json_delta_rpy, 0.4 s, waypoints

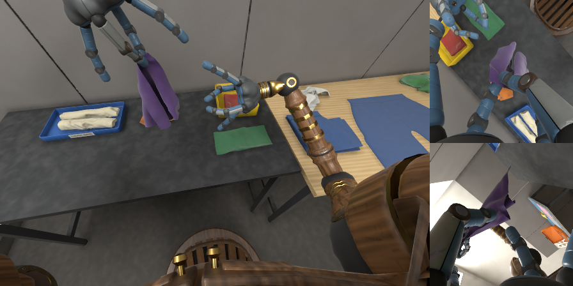R 572 -76 243, 0 99 -17, -100 0 0, 30, tips 0 -25 179, 146 0 157, 0 24 179, -146 0 158. L 560 98 430, 0 -34 -94, -100 0 0, 0, tips 0 8 180, 119 0 176, -1 -11 180, -118 0 176. Base. Head -10 54. Camera 108 -13 648, 58 -10 -81, -17 -99 0

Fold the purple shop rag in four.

{"right": {"position": {"x": -2.3, "y": 8.8, "z": 3.7}, "rotation": {"roll": 0.5, "pitch": 0.0, "yaw": 2.2}, "index": {"index_x": 0.1, "index_y": 0.0, "index_z": -0.1}, "middle": {"middle_x": 0.0, "middle_y": 0.4, "middle_z": -0.2}, "ring": {"ring_x": 0.1, "ring_y": 0.0, "ring_z": 0.4}}, "left": {"position": {"x": 7.1, "y": 0.3, "z": -0.2}, "rotation": {"roll": 0.0, "pitch": -0.1, "yaw": -8.0}, "thumb": {"thumb_x": 0.0, "thumb_y": -8.4, "thumb_z": -4.8}, "index": {"index_x": -0.1, "index_y": 0.0, "index_z": 0.1}, "middle": {"middle_x": 1.8, "middle_y": 12.1, "middle_z": -6.9}, "ring": {"ring_x": 0.4, "ring_y": 0.0, "ring_z": 0.1}}, "base": {"forward": -0.1, "left": 0.1, "turn_left": 0.0}}
